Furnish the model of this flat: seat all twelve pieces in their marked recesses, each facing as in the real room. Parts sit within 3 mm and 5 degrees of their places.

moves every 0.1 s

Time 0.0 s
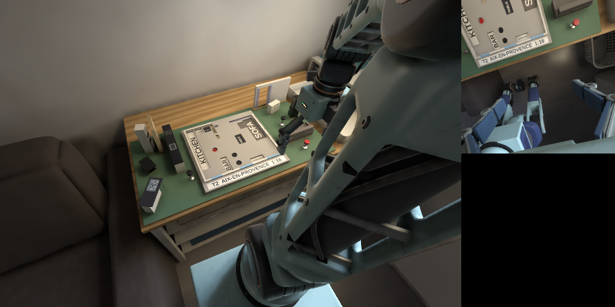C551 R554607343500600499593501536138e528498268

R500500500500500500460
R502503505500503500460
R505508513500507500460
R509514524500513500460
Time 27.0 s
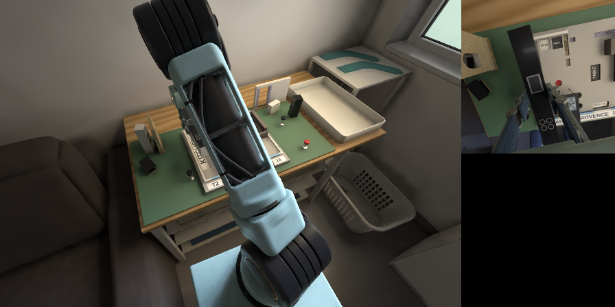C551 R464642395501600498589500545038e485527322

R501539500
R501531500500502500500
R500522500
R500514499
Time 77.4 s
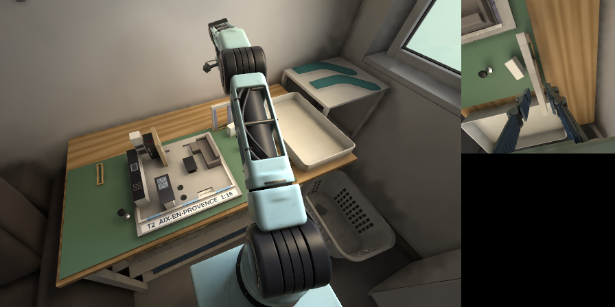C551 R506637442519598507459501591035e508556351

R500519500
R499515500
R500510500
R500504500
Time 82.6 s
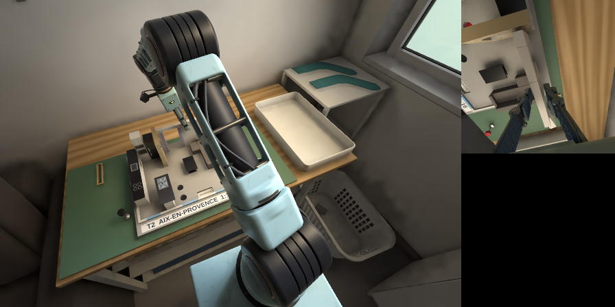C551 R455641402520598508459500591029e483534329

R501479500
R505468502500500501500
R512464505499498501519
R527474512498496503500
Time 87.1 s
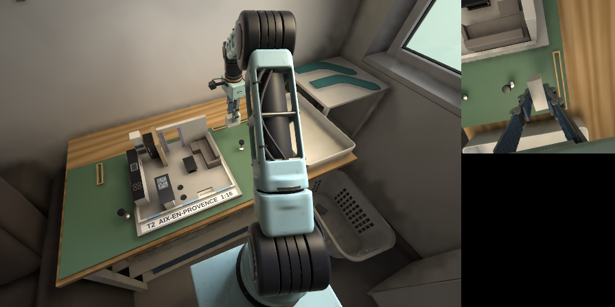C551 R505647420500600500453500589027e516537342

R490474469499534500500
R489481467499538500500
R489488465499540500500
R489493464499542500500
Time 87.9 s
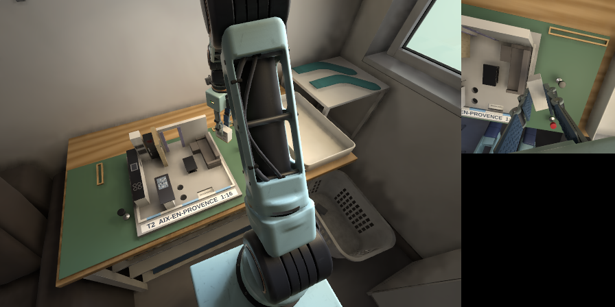C551 R494637388500600500570500571027e505516319

R488499464499542500500
R488499464499542500500
R488499463499543500500
R489500463499542500500e489489474
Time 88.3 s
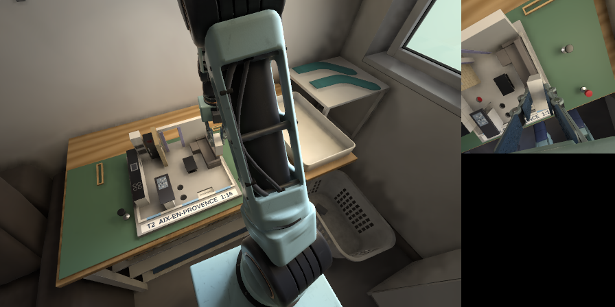C551 R489637373500600499599500516027e501510308

R489500464499541500500
R488499464499542500500
R488500464499542500500
R488502464500541500500
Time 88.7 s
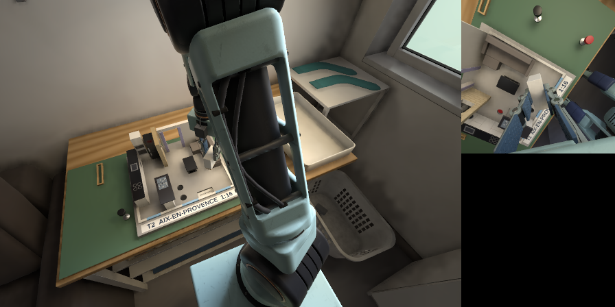C551 R484637357500600499589500455027e498506297

R488506464500541500500
R489512466499540500500
R490521471498535500500
R491529475499529500500
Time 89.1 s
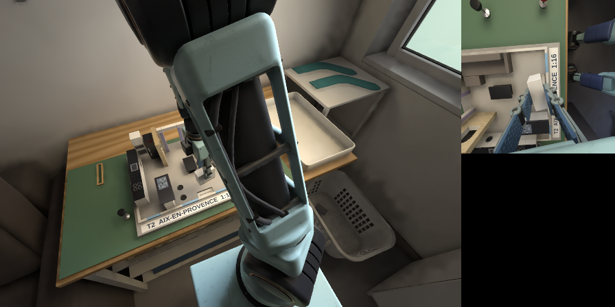C551 R480644343500600499552499415027e495505290

R494531483500519500500
R497529491500510501500
R500523498
R501516500
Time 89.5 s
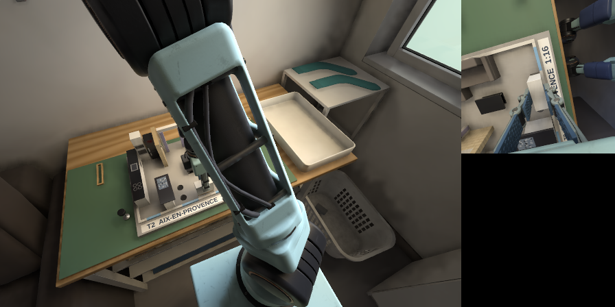C551 R479655340500600499540499408027e488510295

R500507500500500500500
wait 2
R500500500
hold
R499502501
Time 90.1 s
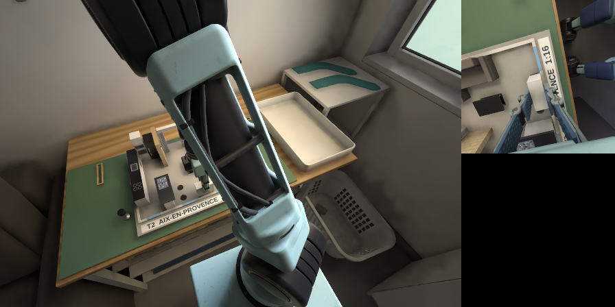C551 R479657340500600499540499408027e487511297

R499504501501500499500
R499505501
R500505501
R500506501
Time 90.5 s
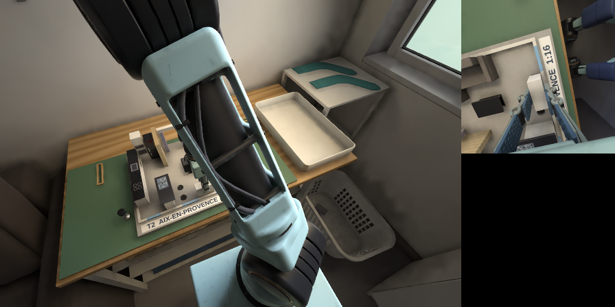C551 R478659340501600500540499408027e485512298

R500507500
R500506500
R500505500
hold
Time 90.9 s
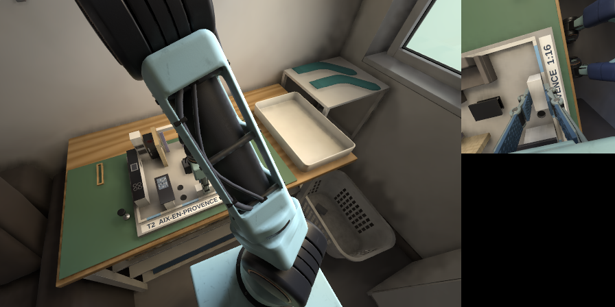C551 R478662340501600500540499408027e484513300

hold
R500501500500500500515
hold
hold
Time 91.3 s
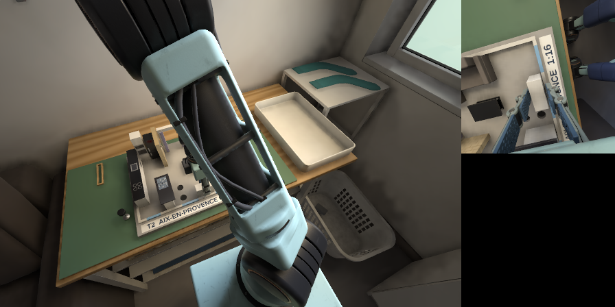C551 R478662340501600500540499408036e484513300

hold
R500498499
R500490499
R502481500
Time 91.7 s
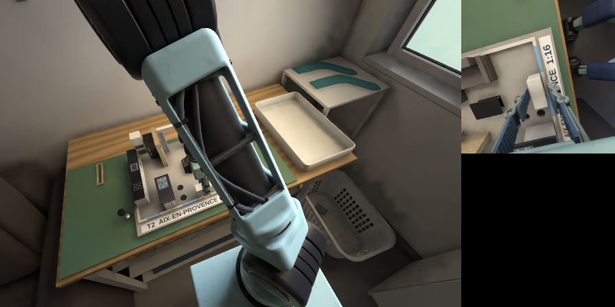C551 R478659340500600500540499408042e485512299

R512475503
R523476507500500500503
R536486513
R545499517
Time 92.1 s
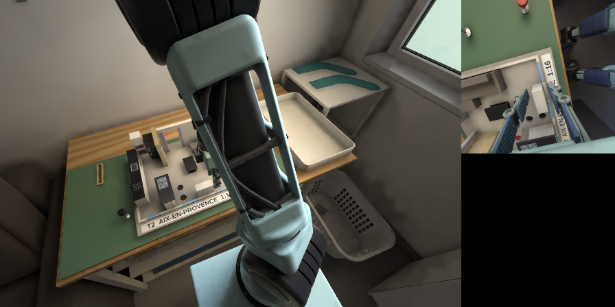C551 R488651343500600500540500408045e493507295

R549506518
R550507518
R548506517
R549506518
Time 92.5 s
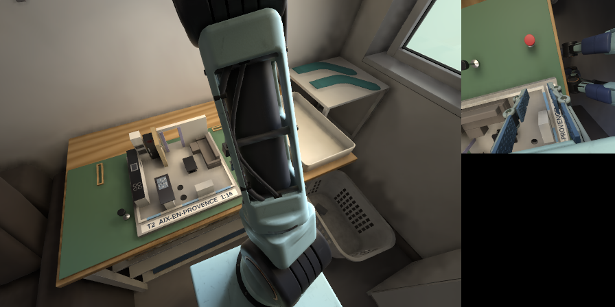C551 R509654351500600499540499408045e500509305

R548506517
R546506516e514508522
R539505514
R531504511
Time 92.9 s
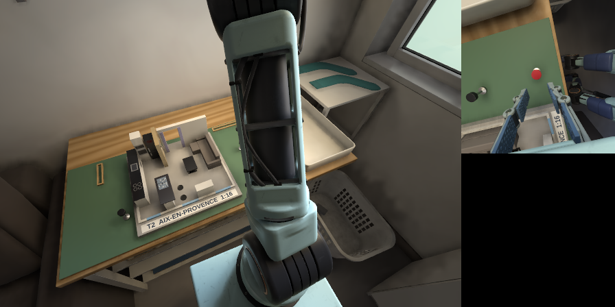C551 R530656358499600499540499408045e508512314

R522503508
R515502505
R508501503
hold
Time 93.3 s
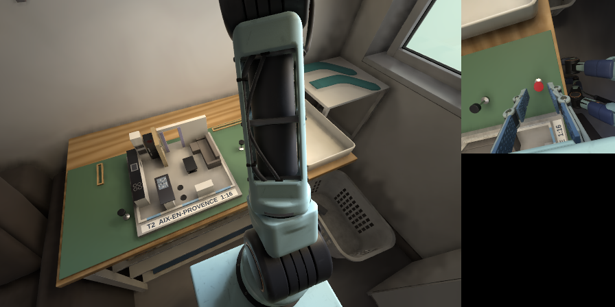C551 R535657360500600499540500408045e511514318

hold
hold
hold
R500506499
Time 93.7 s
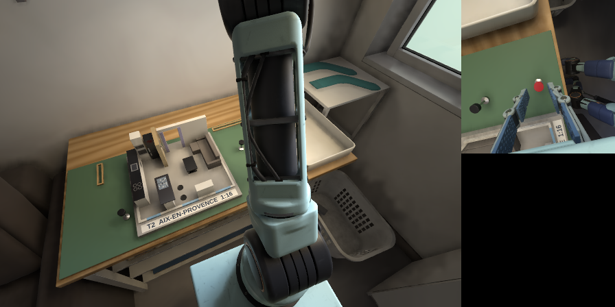C551 R535657360500600499540500408045e511514318

R500512499
R500516499
R500517500
R500515499
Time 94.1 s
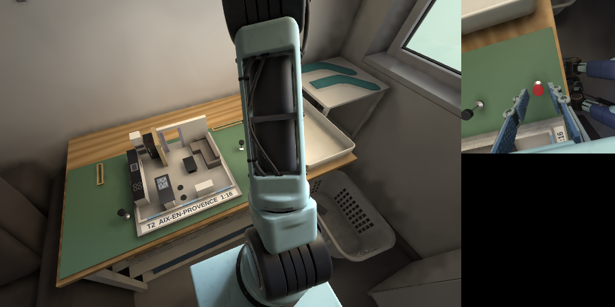C551 R535664360500600499540499408045e512517322

R500511500
R500506500
R500503500
hold
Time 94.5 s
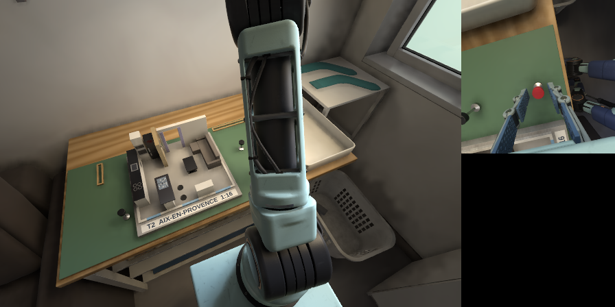C551 R535667359500600499540499408045e513519325

hold
R500500500500500500460
R500500500500500500460
R500500500500500500460
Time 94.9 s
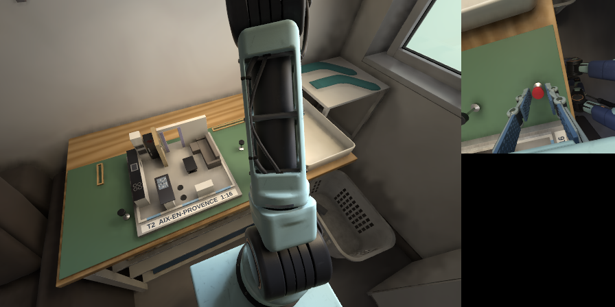C551 R535667359500600499540500408028e513519325

R500500500500500500466
hold
hold
hold
hold
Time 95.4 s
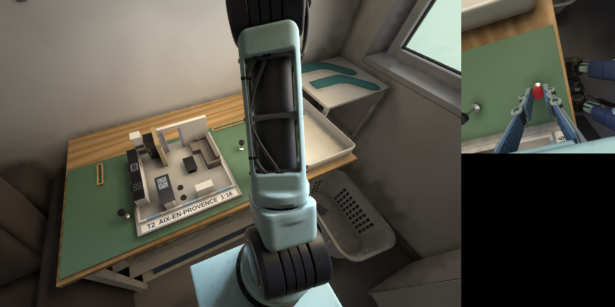C551 R535667359500600499540500408023e513519325

R499492500500499500500
R495484499500498500500
R485480498500494500500
R474480498500489500500
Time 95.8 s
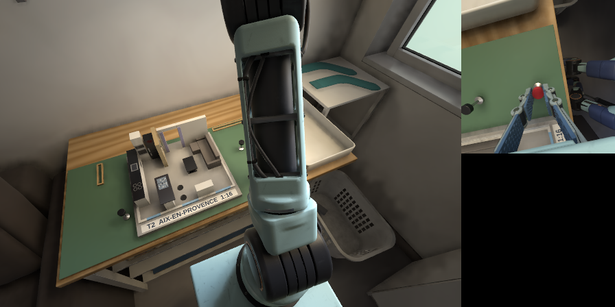C551 R532661359500600500544500410023e510515320

R465482499500485500500
R460483498500483500500
R458485497500482500500
R459485497499482500500
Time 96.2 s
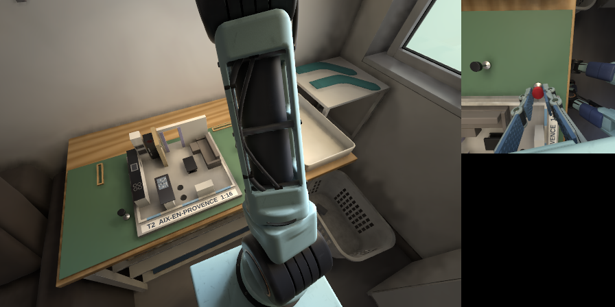C551 R516654358500600500565500424023e504510310

R459485497499482500500
R458485498500482500500
R458485498500482501500
R458485497500482501500
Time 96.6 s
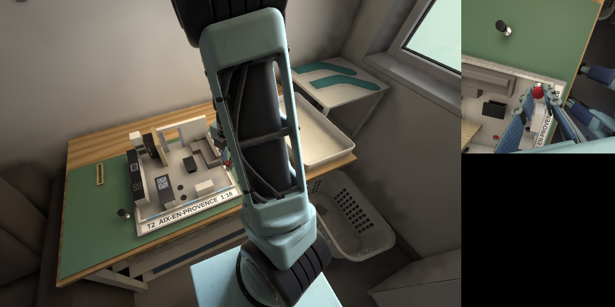C551 R500648357501600500581499441023e500508303

R459485497500482500500
R459485497500482500500
R458485498500482501500
R459485498500483501500
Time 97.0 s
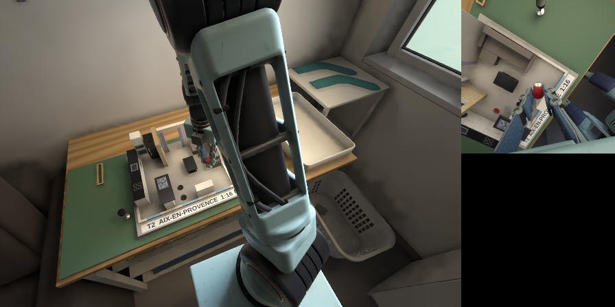C551 R480641356501600500595499468023e497507298

R458485497500482500500
R459486497500482500500
R457487497500482500500
R457488497500482501500
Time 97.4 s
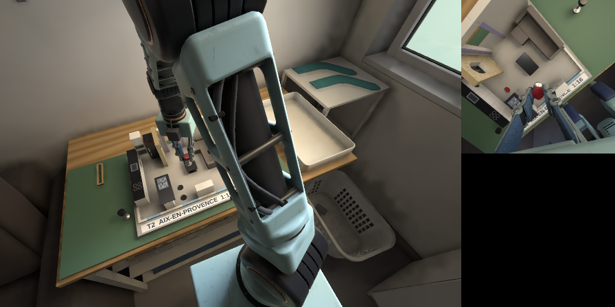C551 R464635355501600500600499492023e493507296

R458491498500482501500
R458495498500482500500
R457503497500482500500
R458512497500482501500
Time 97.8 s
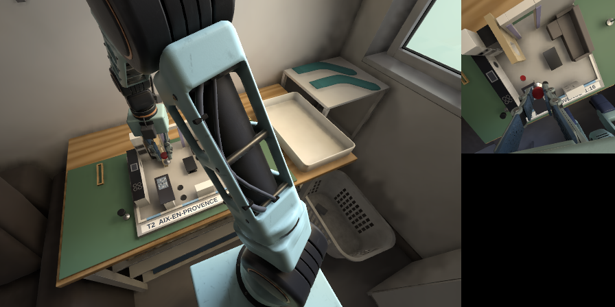C551 R443633354501600500598499522023e487511297

R465524498500485501500e475518510
R474533499500489501500
R484538499500493501500
R493538500500497501500
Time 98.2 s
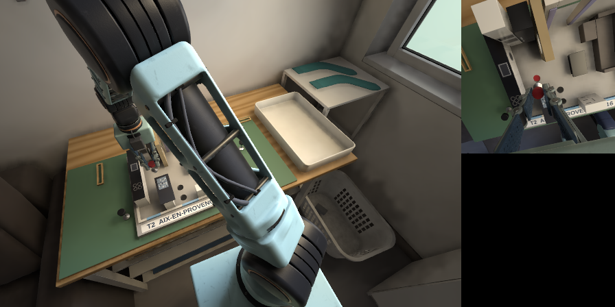C551 R432645353501600499592499539023e477519303

R498533500
R499526500
R500519500
R501513500
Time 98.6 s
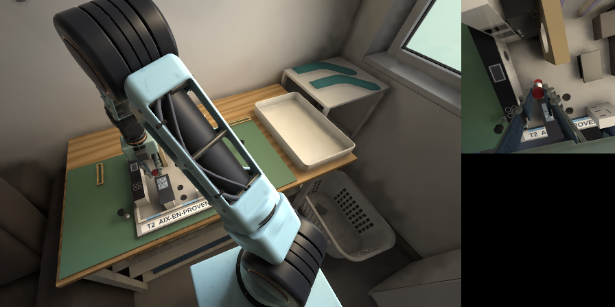C551 R431657353500600499592500540023e472525307

R501506500
hold
hold
R499502501
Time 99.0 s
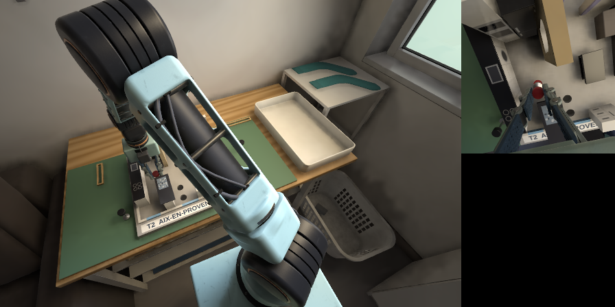C551 R431659353500600499592500540023e472525307

R499505501
R500506500
R500505500501500500500
R500506500
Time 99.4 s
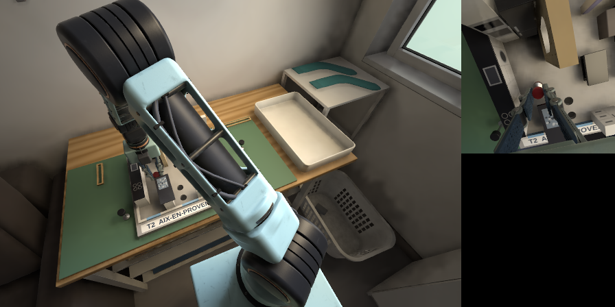C551 R431662353500600500592500540023e470527308

R500507500
R500507500
R500505500
R500503500
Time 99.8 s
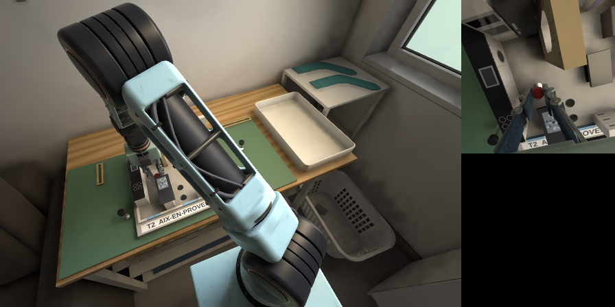C551 R431664353500600500592500540023e469528309

R500501500
hold
hold
R500501500500500500512
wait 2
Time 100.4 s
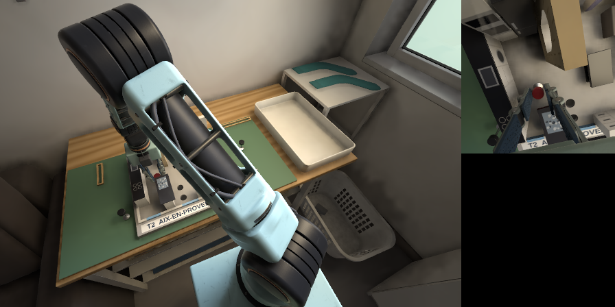C551 R431664353500600500592500540035e469528309

hold
hold
hold
R500494500
R501483500
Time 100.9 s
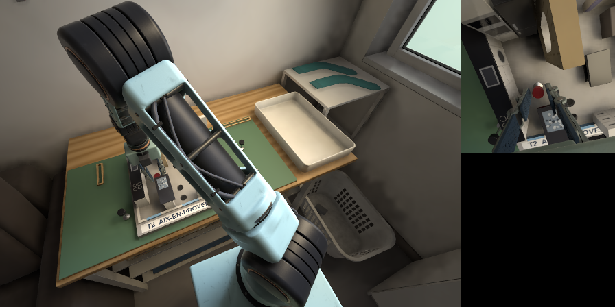C551 R431663353500600500592500540035e470528308

R498473495500497500500
R492465487500492500500
R484467476500485500510
R479478467500479499500
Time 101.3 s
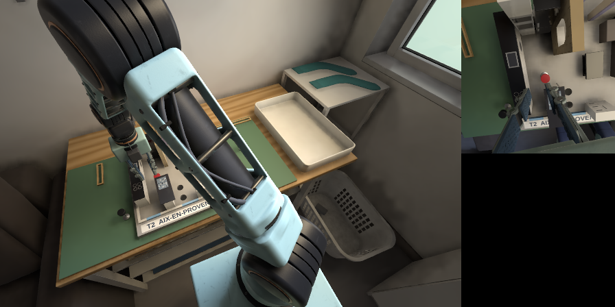C551 R427650348500600500586500551035e474520302

R475488461500476499500
R473493458499474500500
R474498459499474500500
R474502460499474500500
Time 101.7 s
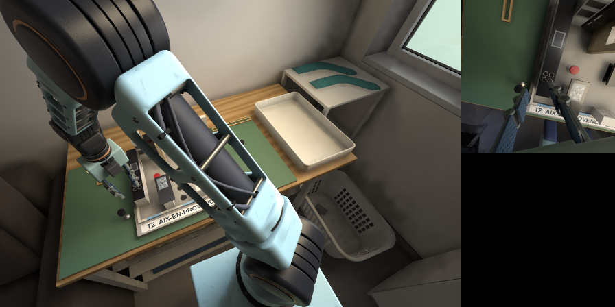C551 R415647328500600500557500582045e473518296

R477508465499478500500
R482514472500483500500
R488518482500489500500
R494517491500494500500
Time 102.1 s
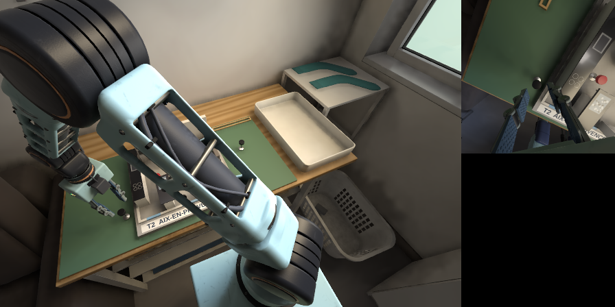C551 R408653318501600500537500593045e468522294

R498513498
hold
R500501500
hold
hold
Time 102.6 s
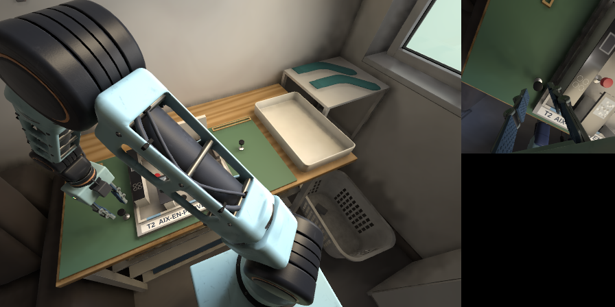C551 R408655318501600500536500593045e466523294

R500506500
R500512500499500500500
R500516500
R499517500
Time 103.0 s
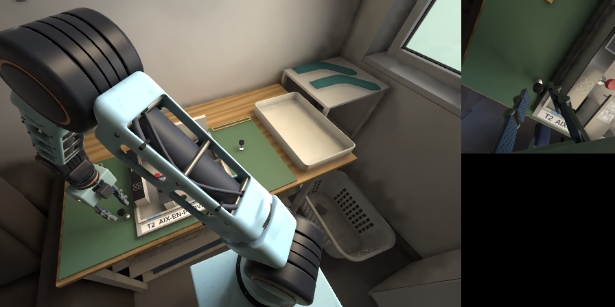C551 R408659318501600499536501593045e464526296

R500515500
R500511500
R500507500
R500503500
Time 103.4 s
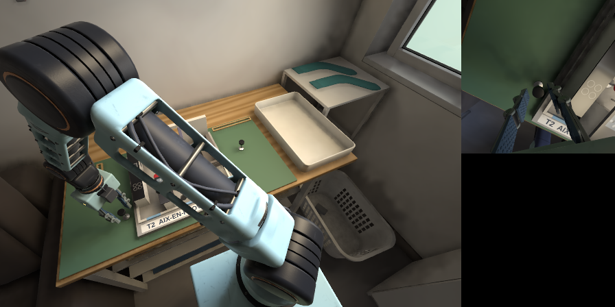C551 R408665317501600499536501593045e462528297

R500501500
R500500500500500501460
R500500500500500500460
R500500500500500500460
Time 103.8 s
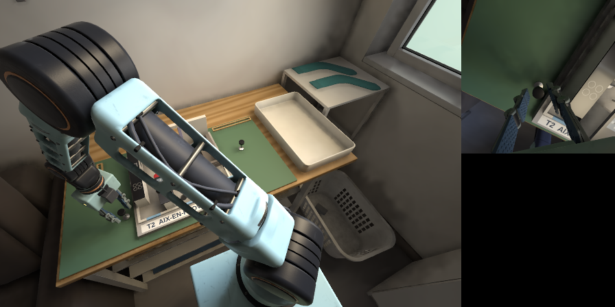C551 R408665317501600499536501593038e462528297

R500500500500500500462
hold
hold
hold
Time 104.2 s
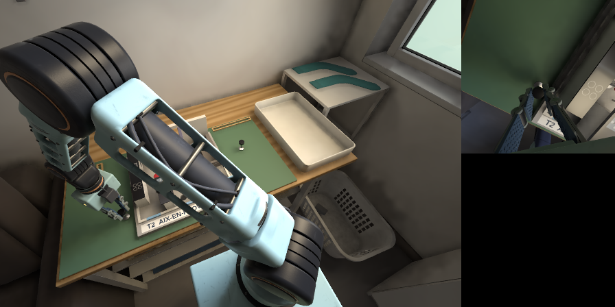C551 R408665317501600499536501593023e462528297

hold
R500492500
R501482500
R503471501500499500500
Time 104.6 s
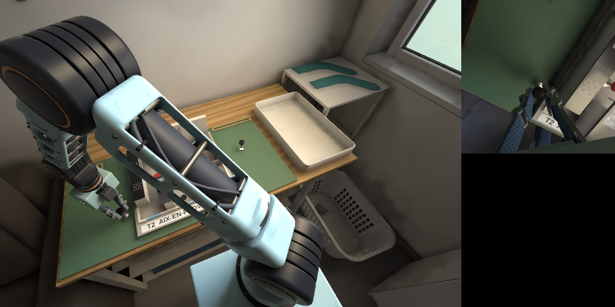C551 R408661318500600499536501593023e464526296

R507465502500497500500
R512460504500495500500
R517460505500492500500
R524463508500489499500
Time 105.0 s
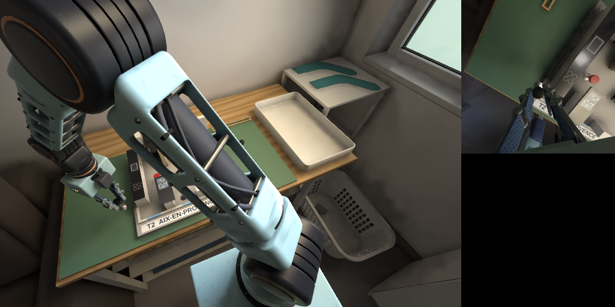C551 R413645319500600499529501596023e475516294

R529467510500487499500
R533473512499486499500
R535477513499484499500
R538482514500483499500
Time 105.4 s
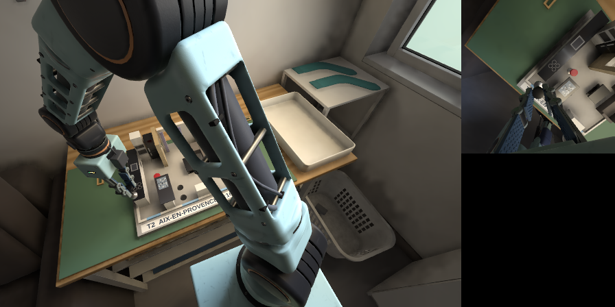C551 R426632324500600498508502600023e489508292

R539485514500482500500
R540490514500482500500
R540496514500482499500
R538506514500482499500
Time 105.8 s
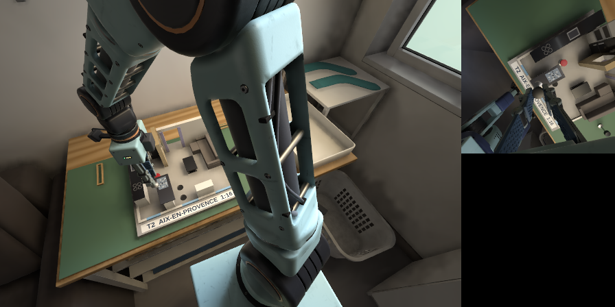C551 R444628330500600498481502598023e501503290

R536516513500483499500
R529529510500487499500
R519538507500491499500
R510541504500495499500e483511520
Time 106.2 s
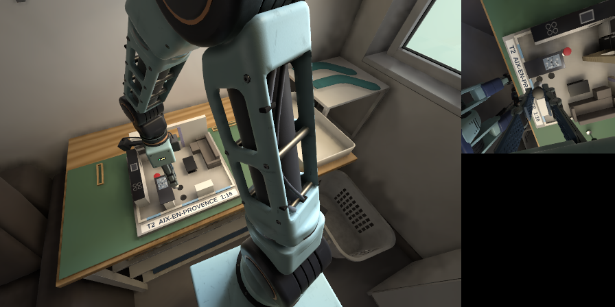C551 R456639334501600497462503592023e501505296

R505539502500498500500
R501533500501499500500
R500526500
R500518500
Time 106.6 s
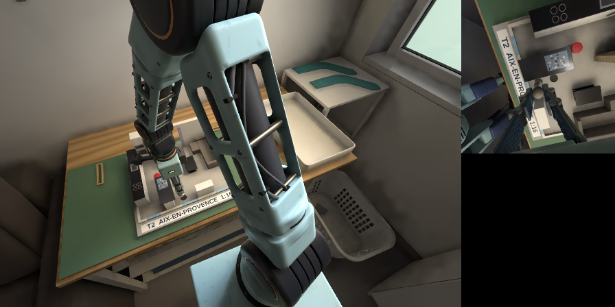C551 R458654335501600498460503592023e494510303

R500512500
R500506500
hold
hold
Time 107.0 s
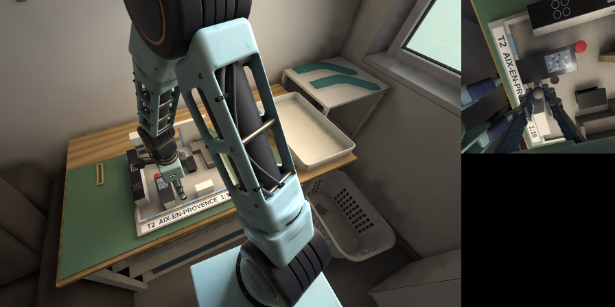C551 R458657335501600498460502592023e492512305

R500502500
R500504500
R500505501
R500506500
